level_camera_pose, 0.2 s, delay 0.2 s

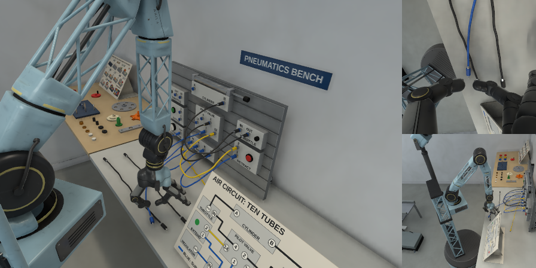R -141 688 683, -7 100 -2, 94 8 33, 15, tips 0 -20 158, 30 125 157, 0 18 160, -30 125 157. Base. Camera 769, 3 49 87, 100 -5 0
R465672421493600498594508533015t500500500i500500500m500500500r500500500 B500500500

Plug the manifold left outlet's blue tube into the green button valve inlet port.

R461685425507600502592493538011t500502499i500500499m500499500r500500501
